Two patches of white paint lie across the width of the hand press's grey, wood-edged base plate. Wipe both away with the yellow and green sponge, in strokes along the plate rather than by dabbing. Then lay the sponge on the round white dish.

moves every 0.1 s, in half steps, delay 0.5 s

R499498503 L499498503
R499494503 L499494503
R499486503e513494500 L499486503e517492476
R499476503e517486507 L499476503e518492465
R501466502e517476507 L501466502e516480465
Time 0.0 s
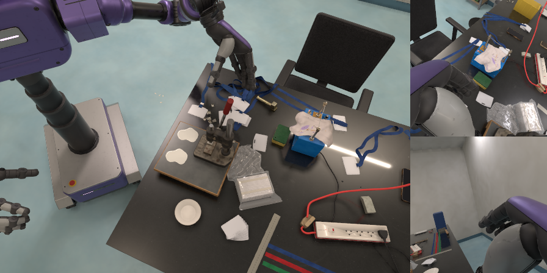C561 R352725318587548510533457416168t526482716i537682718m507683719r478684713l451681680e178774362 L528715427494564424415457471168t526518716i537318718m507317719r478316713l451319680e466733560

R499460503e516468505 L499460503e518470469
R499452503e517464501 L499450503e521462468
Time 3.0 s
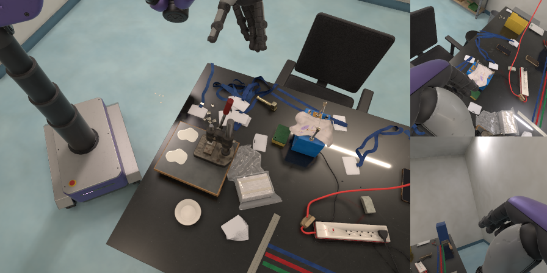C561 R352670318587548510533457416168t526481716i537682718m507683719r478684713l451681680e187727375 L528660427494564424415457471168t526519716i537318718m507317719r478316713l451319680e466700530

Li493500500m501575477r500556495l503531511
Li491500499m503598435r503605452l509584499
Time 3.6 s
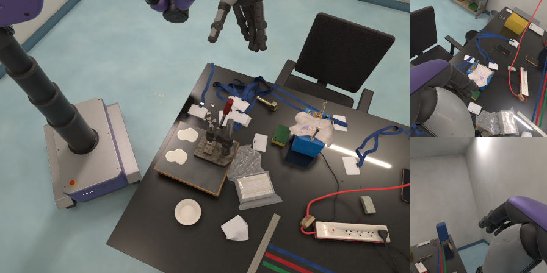C561 R352670318587548510533457416168t526481716i537682718m507683719r478684713l451681680e188727375 L528660427494564423415457471167t526518716i535318718m507332720r478324714l451322681e466700530

Lm500500492r501500496l502501494
Lr500500496l501500497
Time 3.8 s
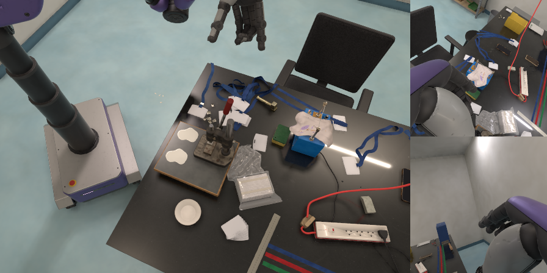C561 R352670318587548510533457416168t526481716i537682718m507683719r478684713l451681680e188727375 L528660427493564423415456471128t526519716i529318718m509411673r479407685l457385688e466700530

L501502504t500495501i499512502r500499493l500498495
L509520501503496497500t500488502i499519502e504480534
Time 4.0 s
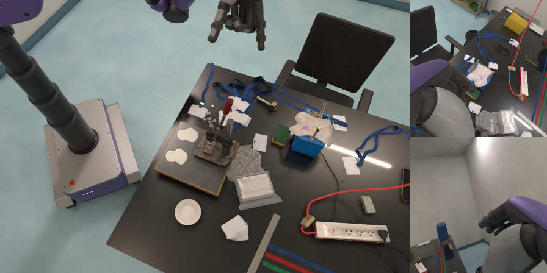C561 R352670318587548510533457416168t526481716i537682718m507683719r478684713l451681680e188727375 L528660427493564423415456471122t526519716i527318717m510424639r482430628l463435622e467700530

L521544500505492496500t500487501i500516501e498470566
L532568496506488494500t500487500i500511500e488486550
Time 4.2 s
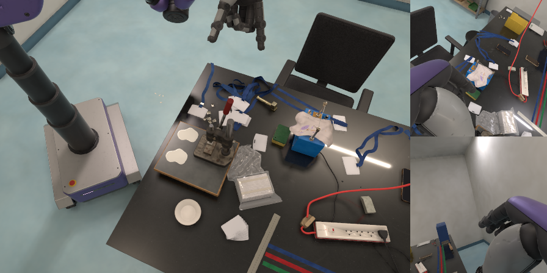C561 R352670318587548510533457416168t526481716i537682718m507683719r478684713l451681680e188727375 L528660427494564423415457471121t526519716i527318717m511424634r483431623l463433610e467700530

L541584496506486492500t500490500i500504500e481506525
L544592492508484491500t500499500e481514512
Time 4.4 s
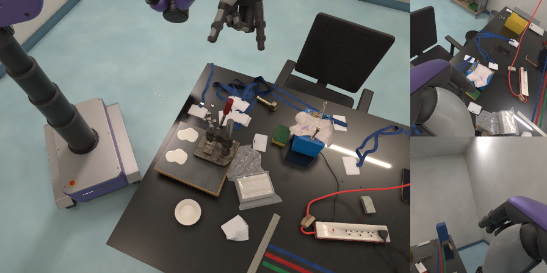C561 R352670318587548510533457416168t526481716i537682718m507683719r478684713l451681680e188727375 L529660427494564423415457471121t526519716i527318718m511424630r483431620l464433608e467700530

L544594493507484489500t500491501i501512501m500500497r500499497l500500498e485512505
L542592495507482489500t499496500i500501500m500500501r500500499l500501500e490510501
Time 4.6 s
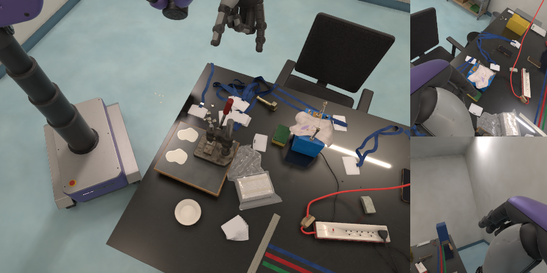C561 R352670318587548510533457416168t526481716i537682718m507683719r478684713l451681680e188727375 L530663426496566425415458468104t527510718i526334720m511424630r483430616l463431605e466699533

L542594495507482489500m500500501e494510494
L544594492507482489500t500499500i500499500l500500501e498508486
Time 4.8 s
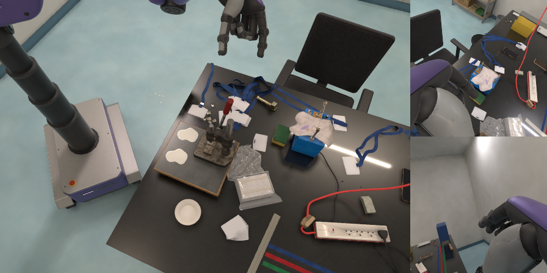C561 R352669318587548510533457416168t526481716i537682718m507683719r478684713l451681680e187727375 L535672426500568427415461464094t527502718i526340719m511424630r483430616l463431604e464698540

L544594492508484491500t500500499i500499500e502508480
L544592494508484491500e506510473
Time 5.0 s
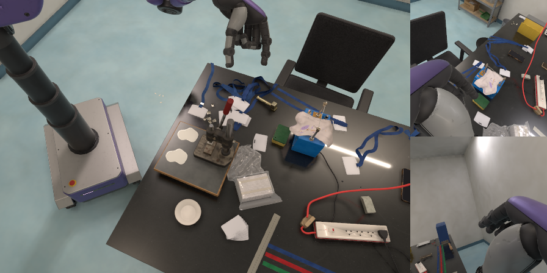C561 R352670318587548510533457416168t526481716i537682718m507683719r478684713l451681680e188727375 L541683425506570429416465458092t527500718i526340720m511424630r483430616l463431604e460700542

L544592494508484491500e509512468
L544594494507484489500e509514462
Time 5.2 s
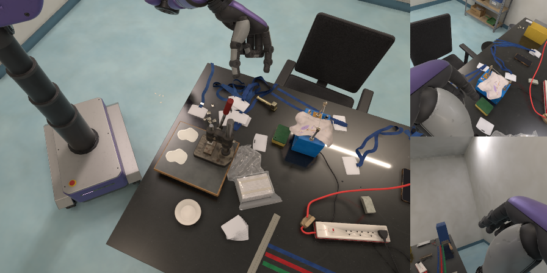C561 R352670318587548510533457416168t526481716i537682718m507683719r478684713l451681680e188727375 L546693424513572432418469452084t526495718i527345720m511424629r483430615l463432604e457702544

L544594494507484489500e508518453
L544594492508484491500t500500501e508520445
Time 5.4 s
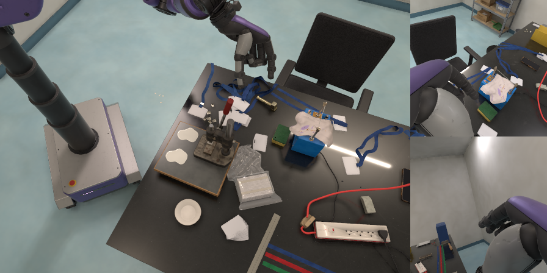C561 R352670318587548510533457416168t526481716i537682718m507683719r478684713l451681680e188727375 L552704423519574435420474447084t526495718i526344720m511424630r483430615l463432604e455703545

L544592492508484491500e508520439
L544592492507484489500e509522434
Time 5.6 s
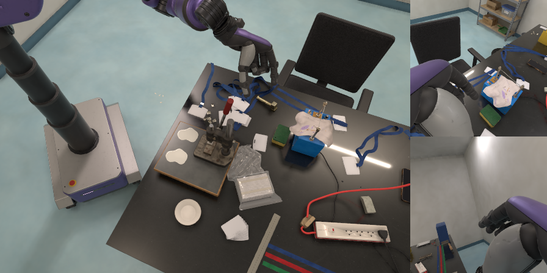C561 R352670318587548510533457416168t526481716i537682718m507683719r478684713l451681680e188727375 L557714422524576439422478442085t526495717i526342720m511424630r483430615l462432604e454704544

L541594491507486489500e507524429
L543592489508486491500e506526418
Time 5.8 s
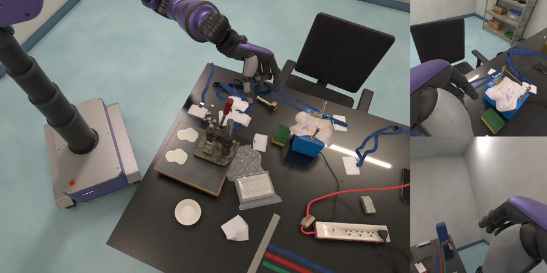C561 R352670318587548510533457416168t526481716i537682718m507683719r478684713l451681680e188727375 L563725422530577443425482437085t526495717i526342720m511424630r483430615l462432604e454706542

L540586487508484491500e507524410
L529570487506486492500e505520415
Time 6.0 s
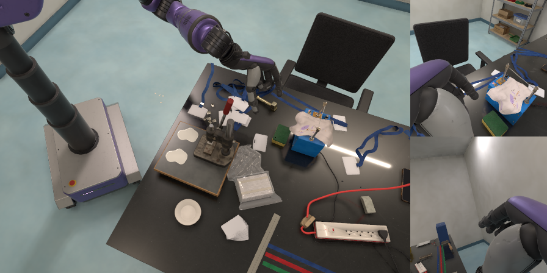C561 R352669318587548510533457416168t526481716i537682718m507683719r478684713l451681680e188727375 L568736421535578447428486432086t526495718i526342720m511424630r483430615l462432604e454708539

L519548488504490492500e502516428
L507520496
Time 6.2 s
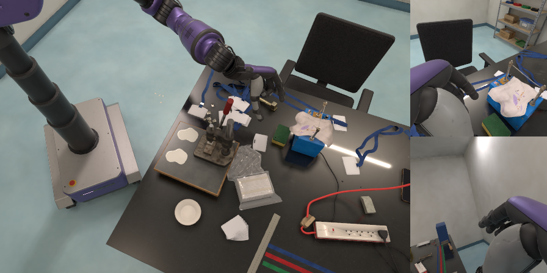C561 R352670318587548510533457416168t526481716i537682718m507683719r478684713l451681680e188727375 L574747420540578452431491428086t526495718i526342720m511424630r483430615l462432604e454709534

L500504500
hold
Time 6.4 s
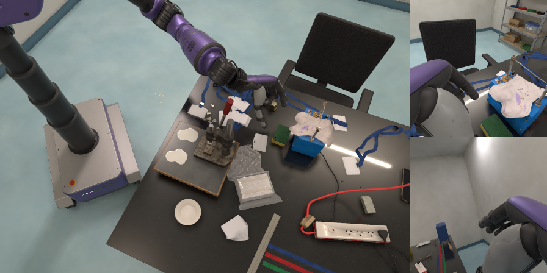C561 R352669318587548510533457416168t526481716i537682718m507683719r478684713l451681680e188727375 L579757419545578457435495424085t526495718i526342720m511424630r483430615l462432604e454712528

hold
hold
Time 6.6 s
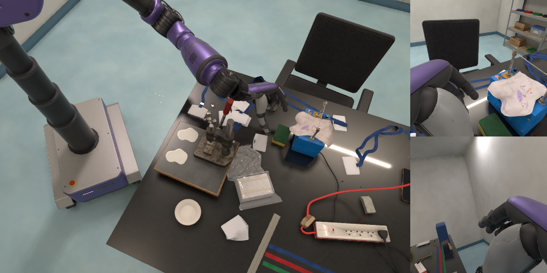C561 R352670318587548510533457416168t526481716i537682718m507683719r478684713l451681680e188727375 L583765417549578461438499421085t526495718i526342720m511424630r483430615l462432604e454714521

hold
L497498505
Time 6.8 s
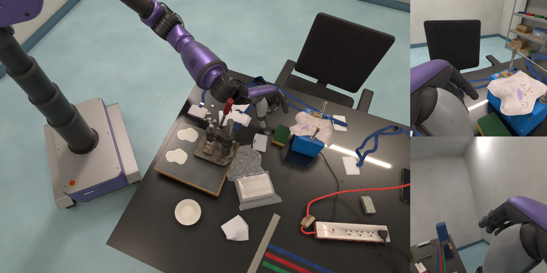C561 R352670318587548510533457416168t526481716i537682718m507683719r478684713l451681680e188727375 L584766417550578462439500421085t526495718i526342720m511424630r483430615l462432604e454715518

hold
hold
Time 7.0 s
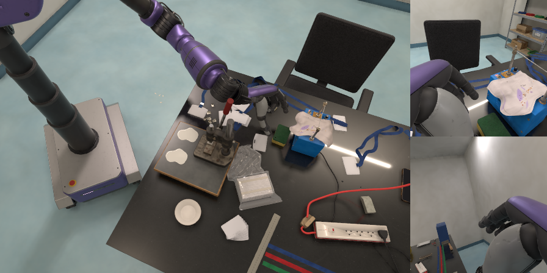C561 R352669318587548510533457416168t526481716i537682718m507683719r478684713l451681680e188727375 L584766417550578462439500421085t526495718i526342720m511424630r483430615l462432604e454715518

L501500502
L509510495
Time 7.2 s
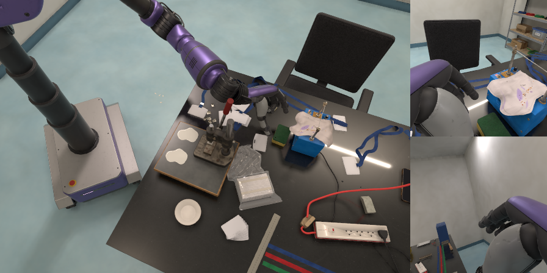C561 R352670318587548510533457416168t526481716i537682718m507683719r478684713l451681680e188727375 L584766417550578462439500421085t526495718i526342720m511424630r483430615l462432604e454715518

L519524488
L528540481
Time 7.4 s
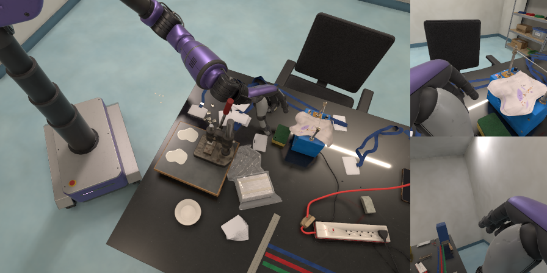C561 R352670318587548510533457416168t526481716i537682718m507683719r478684713l451681680e188727375 L583766417550578462439500421085t526495718i526342720m511424630r483430615l462432604e454715518

L533548477
L524550482e512502431
